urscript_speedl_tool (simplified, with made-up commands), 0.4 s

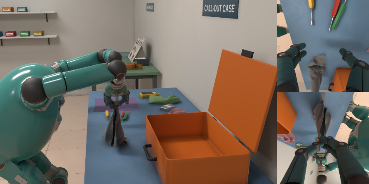R -101 410 1258, -9 79 61, -99 0 -15, 0, tips 0 -4 144, 12 0 146, -12 4 146. L -119 492 1553, 2 99 -11, 99 0 15, 90, tips 0 54 146, 12 -53 147, -12 -53 147. Base. Camera 1419, 0 27 96, 100 1 0

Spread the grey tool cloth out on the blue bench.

right: speedl(in_tool([0.108, 0.000, 0.001, -0.01, 0.11, 0.00]), a=5)
right: rq_move(255)
right: set_thumb([0.000, 0.000, 0.000])
right: set_index([0.000, 0.000, 0.000])
right: set_middle([0.000, 0.000, 0.000])
left: speedl(in_tool([-0.029, -0.001, 0.029, 0.00, 0.21, 0.00]), a=5)
left: rq_move(72)
left: set_thumb([0.000, 0.000, 0.000])
left: set_index([0.000, 0.000, 0.000])
left: set_middle([0.000, 0.000, 0.000])
set_base([0.000, 0.000, 0.000])
